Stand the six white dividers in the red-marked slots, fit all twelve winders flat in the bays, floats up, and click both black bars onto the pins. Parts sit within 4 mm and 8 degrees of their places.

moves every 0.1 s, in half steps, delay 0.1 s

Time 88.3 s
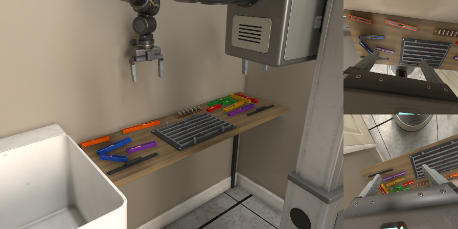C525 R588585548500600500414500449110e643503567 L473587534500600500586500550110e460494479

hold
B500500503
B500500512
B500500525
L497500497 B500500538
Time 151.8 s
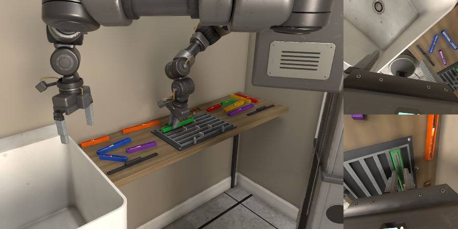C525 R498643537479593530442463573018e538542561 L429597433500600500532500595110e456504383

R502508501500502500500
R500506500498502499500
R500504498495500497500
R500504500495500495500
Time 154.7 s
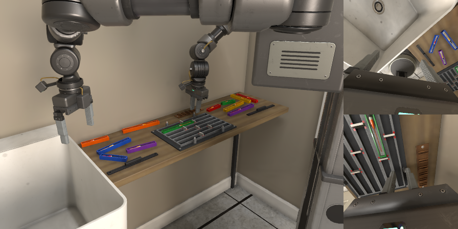C525 R527639572493599509436489576028e572528582 L429596433500600500532500595110e456504383

R572502583495496495500
R572500585495498495500
R570498582492498494500e539482507
R567500578493496496503e528486505
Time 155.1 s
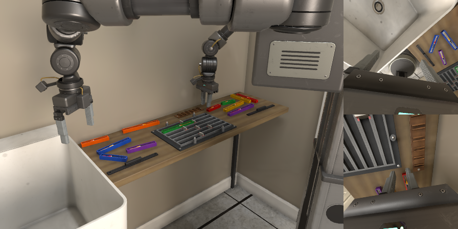C525 R543639590497600504434495575028e585524585 L430596433500600500533500595110e456504383

R553506563495498497500
R538512544497498497500
R520518524
R511520510
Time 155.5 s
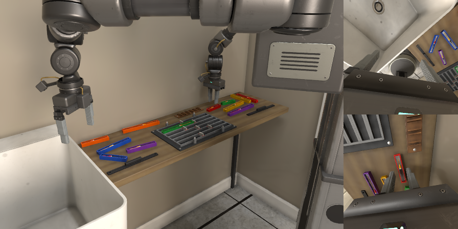C525 R553641603499600500432500573031e589523586 L430596433500600500533500595110e456504383

hold
R500504498
hold
hold
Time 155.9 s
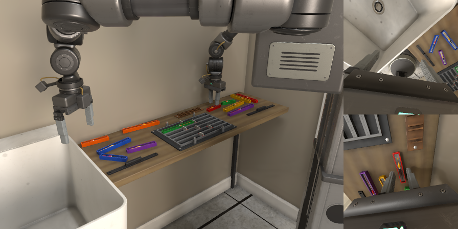C525 R553644603500600500432500573031e588525585 L429596433500600500532500595110e456504383

R500510498
R501520496500502500500
R501522496
R500520500
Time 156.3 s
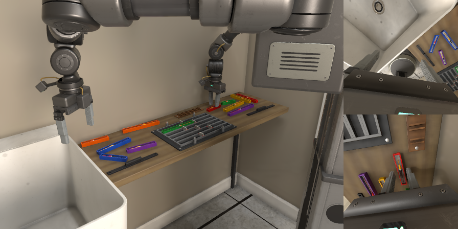C525 R553646603500600500433500574031e587526585 L429597433500600500533500595110e456504383

R498512500
R500504500
hold
R500500500500500500482
hold
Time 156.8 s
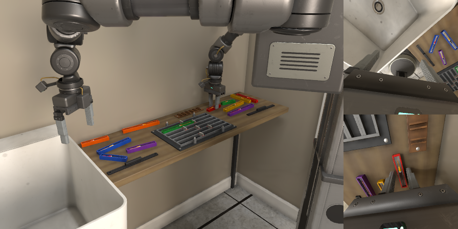C525 R553649603500600500433500574031e585528584 L429596433500600500533500595110e456504383

hold
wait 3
R502500500500500500493
R500500500500500500504
R500500500
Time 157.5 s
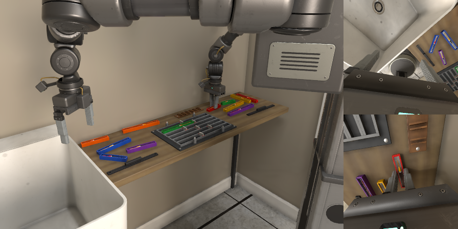C525 R553649603500600500433500574017e585528584 L430596433500600500533500595110e456504383

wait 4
R500478500
R499456496
R492448485
R480454470
